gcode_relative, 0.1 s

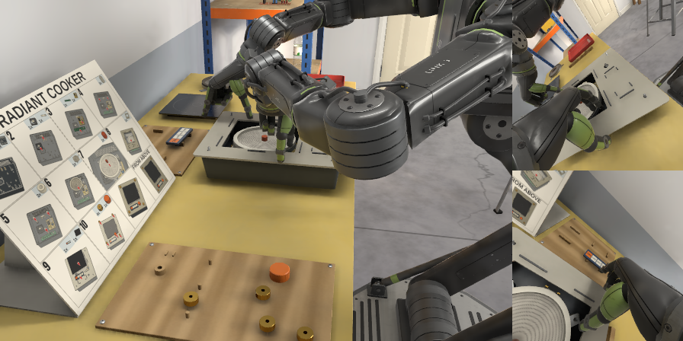R 568 -91 82, -2 -2 -100, 100 0 -2, 71, tips 15 -12 123, 15 104 124, 6 43 78, -10 40 66, -21 39 59. L 400 85 84, -1 -2 -100, 0 100 -2, 59, tips 15 -10 124, 24 -84 125, 6 -84 125, -10 -40 66, -21 -39 60. Base. Camera 293 965 506, 16 -87 -47, -98 -18 0

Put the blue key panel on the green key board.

T1 G91 G1 X0.0 Y0.0 Z0.0 A0.0 B0.0 C0.0 S71.2
T2 G91 G1 X0.0 Y0.0 Z0.0 A0.0 B0.0 C0.0 S58.9
